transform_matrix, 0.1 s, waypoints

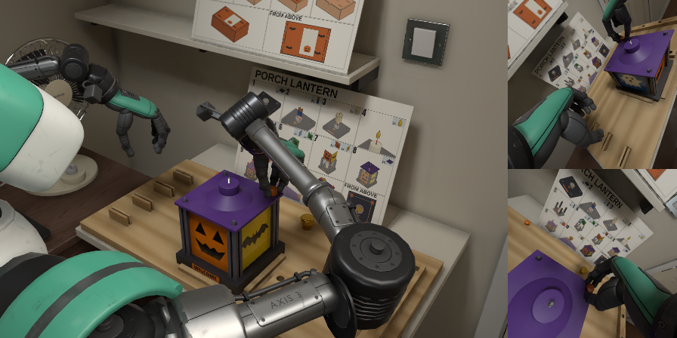R 563 -51 1019, 0 0 -100, 100 -1 0, 14, tips 15 32 125, 24 60 126, 6 61 126, -9 40 66, -21 39 60. L 494 228 1045, 0 1 -100, -84 55 0, 41, tips 15 -19 124, 21 -75 126, 4 -75 125, -13 -75 122, -27 -77 109. Base. Camera -119 -508 1556, 69 51 -52, 59 -81 0
right matrix: 0.014 1.000 -0.001 0.563 1.000 -0.014 0.004 -0.051 0.004 -0.001 -1.000 1.019; gripper: 0.014; thumb: 0.015 0.032 0.125; index: 0.024 0.060 0.126; middle: 0.006 0.061 0.126; ring: -0.009 0.040 0.066; little: -0.021 0.039 0.060
left matrix: -0.548 -0.836 0.000 0.494 -0.836 0.548 0.007 0.228 -0.006 0.004 -1.000 1.045; gripper: 0.041; thumb: 0.015 -0.019 0.124; index: 0.021 -0.075 0.126; middle: 0.004 -0.075 0.125; ring: -0.013 -0.075 0.122; little: -0.027 -0.077 0.109
base: 0.000 0.000 0.000

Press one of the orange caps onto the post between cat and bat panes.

right matrix: 0.014 1.000 -0.004 0.563 1.000 -0.014 0.003 -0.050 0.003 -0.004 -1.000 1.019; gripper: 0.000; thumb: 0.016 0.039 0.123; index: 0.024 0.056 0.125; middle: 0.006 0.057 0.124; ring: -0.010 0.040 0.065; little: -0.021 0.039 0.058
left matrix: -0.552 -0.834 0.002 0.495 -0.834 0.552 0.000 0.228 -0.001 -0.002 -1.000 1.046; thumb: 0.015 -0.019 0.125; middle: 0.004 -0.074 0.126
base: 0.000 0.000 -0.001
